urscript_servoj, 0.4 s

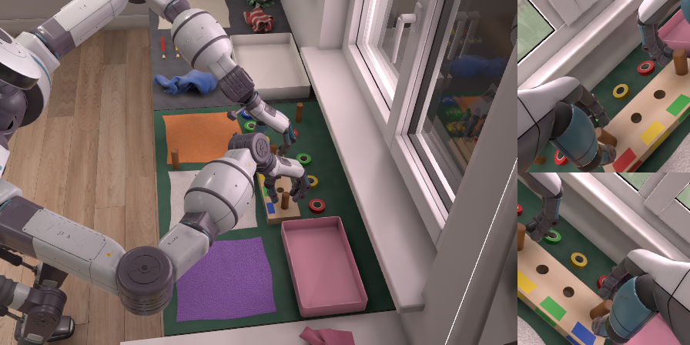R joints 117 31 -81 95 53 -70 50, 867 -3 74, 3 -2 -100, 96 28 2, 37, tips 21 29 153, 30 87 155, 6 86 155. L joints -26 138 47 102 69 -41 63, 845 198 75, 2 3 -100, -99 16 -1, 37, tips 21 -29 153, 30 -86 154, 5 -87 154. Torso joints 284. Base. Camera 675 -1175 1287, 7 72 -69, 100 -6 4
servoj([2.0407, 0.5382, -1.4087, 1.6525, 0.9254, -1.2278, 0.8747]) # right
rq_move(176) # right
set_thumb([0.021, 0.029, 0.153]) # right
set_index([0.030, 0.087, 0.155]) # right
set_middle([0.006, 0.086, 0.155]) # right
servoj([-0.4471, 2.4117, 0.8248, 1.7880, 1.1991, -0.7205, 1.1048]) # left
rq_move(175) # left
set_thumb([0.021, -0.029, 0.153]) # left
set_index([0.030, -0.086, 0.154]) # left
set_middle([0.005, -0.087, 0.154]) # left
set_torso([0.284])
set_base([0.000, 0.000, 0.0000])

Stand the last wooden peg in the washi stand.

servoj([2.0431, 0.5382, -1.4066, 1.6530, 0.9281, -1.2308, 0.8736]) # right
rq_move(161) # right
set_thumb([0.021, 0.026, 0.153]) # right
set_index([0.030, 0.090, 0.155]) # right
set_middle([0.006, 0.089, 0.155]) # right
servoj([-0.4423, 2.4112, 0.8253, 1.7887, 1.2053, -0.7223, 1.1005]) # left
rq_move(160) # left
set_thumb([0.022, -0.025, 0.153]) # left
set_index([0.030, -0.090, 0.154]) # left
set_middle([0.005, -0.090, 0.154]) # left
set_base([0.000, 0.000, 0.0001])
